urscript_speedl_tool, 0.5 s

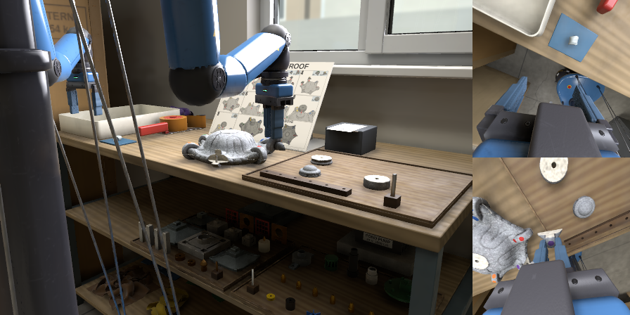R 91 195 978, 1 100 0, 51 0 -86, 17. L -491 175 1285, 0 100 0, 90 0 -44, 94. Base. Camera 296, 0 25 97, 100 1 0

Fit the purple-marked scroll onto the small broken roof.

speedl(in_tool([-0.136, -0.125, -0.011, -0.01, 0.00, -1.24]), a=5) # right
rq_move(234) # right
speedl(in_tool([0.000, 0.000, 0.000, 0.00, 0.00, 0.00]), a=5) # left
rq_move(0) # left
set_base([0.000, 0.000, 0.000])
